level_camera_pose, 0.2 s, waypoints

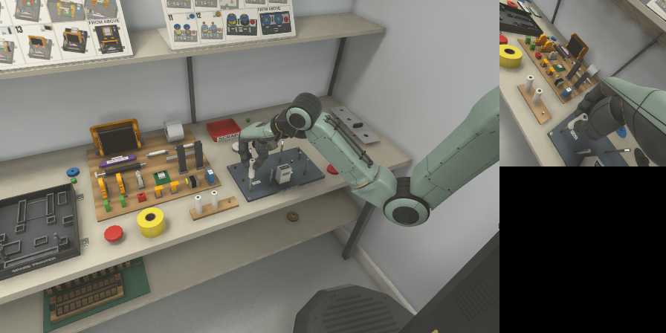R 43 609 698, -1 100 1, -75 -1 66, 6, tips 20 42 148, 31 67 150, 8 68 150, -13 51 68. Base. Camera 747, 4 67 75, 100 -6 0
R511652425499600501425499566006t500500500i500500500m500500500r500500500 B500500500

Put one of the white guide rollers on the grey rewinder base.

R511653425499600501425499566000t501514496i498492497m500493497r500499500
